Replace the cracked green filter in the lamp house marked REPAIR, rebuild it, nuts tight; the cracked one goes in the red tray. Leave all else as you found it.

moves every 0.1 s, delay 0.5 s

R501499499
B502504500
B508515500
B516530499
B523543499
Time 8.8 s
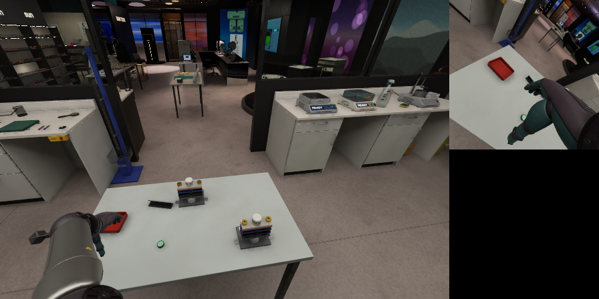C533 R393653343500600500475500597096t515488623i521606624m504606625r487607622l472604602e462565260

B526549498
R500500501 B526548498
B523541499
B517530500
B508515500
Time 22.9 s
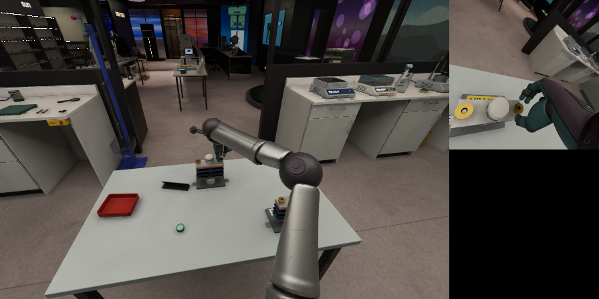C533 R494627428500600500536500593032t515523624i524570626m506571625r490540566l478539560e546572334

R501499499501505499500t500501500i500499500m500499500
R501499499501511499500t500505500i500494500m500495500
R500499499500515499500
R499499499500514500500t500505500i500494500m500495500
R500500499500502500500t500504500i500496500m500495500
R501500499500486500500t500509498i499495499m500496499r500500499l501500499
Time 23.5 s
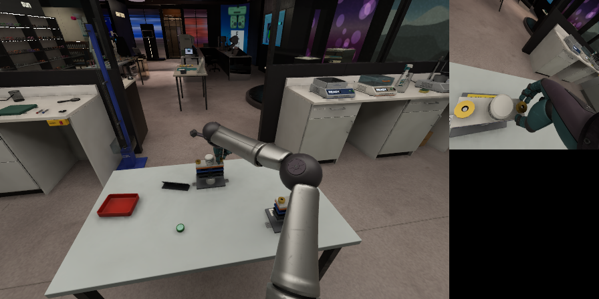C533 R494630428500600500536500593032t515523624i524570626m506571625r490540566l478539560e546573335

R502500499500466500500t502516495i498491497m500493497r500500497l501500497e534503494
R502500499500451500500t502520493i498489496m500492496
R502500499500442500500t501517494i499490496r500500497e553522497
R502500499500438500500t501522492i499488496m500491496r500500497l501501497
R502500499500438501500i498487496e541547509
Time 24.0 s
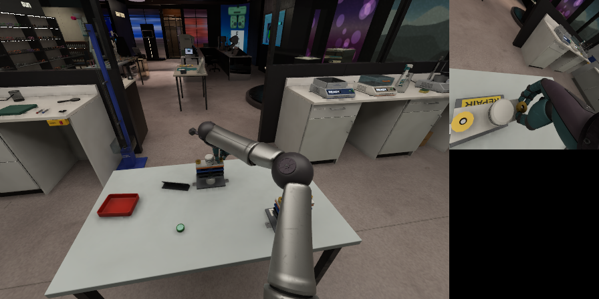C533 R494629428501600500548500588021t515529625i524564626m506564626r490540566l478539560e543572335

R502499499500440501500r500500497
R502499499500450501500r500501497l500500498
R502500499500462501500t500517494i498489497m500492497r500500498
R501500499500484501500t500507498i499496499m500497499r500500501l500500499e500517508
R501500499500506500500t500499500i500501500m500501500l500500501
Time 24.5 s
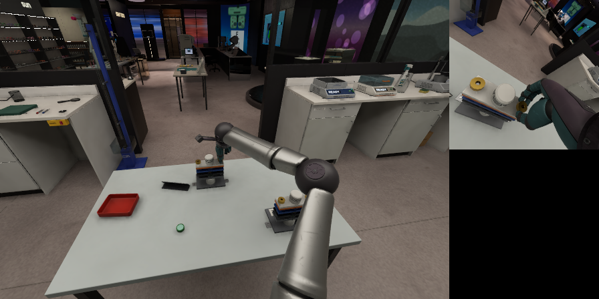C533 R494630428501600500485501599018t516531624i524564625m506563625r490540562l479539556e558578334

R500499498500529500500t500497500i500503500m500503500
R500500498500546500500t500496500i500504500m500504500e492461485
R500500498500556500500
R499500499501560500500e464456490
R499500500501562500500
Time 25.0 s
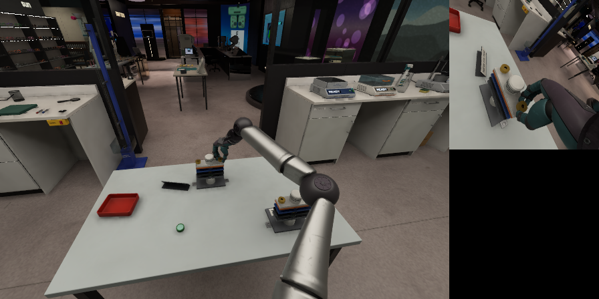C533 R494629428500600500428500569019t516531624i524565626m506564625r490540560l479540553e565593338

R499499500501562500500t499502500i500497500m500497500r500500505l500499505e446478505
R500499500501553500500t499504500i500496500m500496500
R500499500501541500500t499499500i500496500m500496500
R500499499500518500500t500501500i500499500m500499500
R500499499500496500500t502511497i499496498m500496498r500501499l501501499
